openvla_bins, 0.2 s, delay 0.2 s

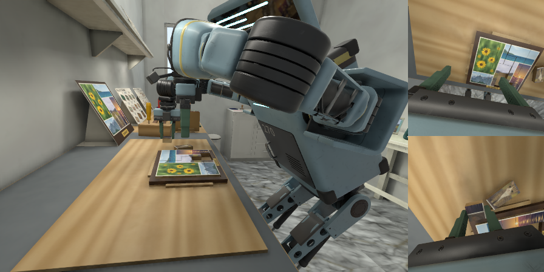R -164 0 835, -5 97 25, 99 3 10, 38. L -56 -23 531, -4 97 25, -14 -25 96, 110. Base. Camera 291, 4 -97 -25

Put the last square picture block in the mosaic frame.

168 137 107 128 125 129 69 127 128 123 128 128 128 255 128 128 128
